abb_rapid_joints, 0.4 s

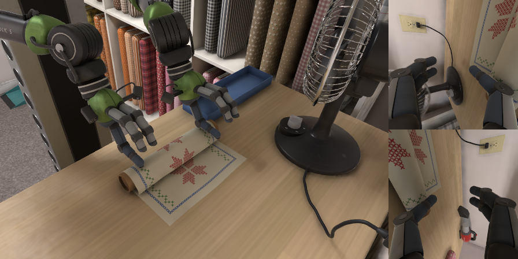R joints -28 -16 102 -14 -63 32, 501 -96 102, 92 -1 -39, 39 0 92, 63, tips 0 -41 146, 12 39 147, -12 39 147. L joints -24 -10 95 -12 -61 27, 544 95 90, 92 -1 -39, -39 0 -92, 62, tips 0 40 145, 12 -39 147, -12 -39 146. Torso joints 843. Base. Camera 821 -301 482, -51 56 -65, 71 70 4
T_ROB_R: MoveAbsJ [-27.6,-15.9,102.4,-13.7,-63.1,31.7], vmax, fine, tool0;
T_ROB_R: g_MoveTo 62.6;
T_ROB_R: Set_thumb [0.0,-40.6,145.9];
T_ROB_R: Set_index [11.5,39.1,146.6];
T_ROB_R: Set_middle [-11.5,39.0,146.5];
T_ROB_L: MoveAbsJ [-23.6,-9.8,95.1,-11.8,-60.7,26.7], vmax, fine, tool0;
T_ROB_L: g_MoveTo 61.6;
T_ROB_L: Set_thumb [0.0,39.7,145.3];
T_ROB_L: Set_index [11.5,-39.3,146.6];
T_ROB_L: Set_middle [-11.5,-38.7,146.1];
Set_torso [843.4];
Set_base [0.0,0.0,0.0];

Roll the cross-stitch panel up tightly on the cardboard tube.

T_ROB_R: MoveAbsJ [-27.0,-14.8,99.4,-13.7,-61.0,31.6], vmax, fine, tool0;
T_ROB_R: g_MoveTo 62.8;
T_ROB_R: Set_index [11.5,39.8,146.7];
T_ROB_R: Set_middle [-11.5,39.7,146.5];
T_ROB_L: MoveAbsJ [-23.0,-8.7,94.9,-11.5,-61.5,25.9], vmax, fine, tool0;
T_ROB_L: g_MoveTo 64.0;
T_ROB_L: Set_thumb [0.0,42.1,146.3];
T_ROB_L: Set_index [11.5,-39.7,146.2];
T_ROB_L: Set_middle [-11.5,-38.8,146.1];
Set_base [0.0,0.1,0.0];
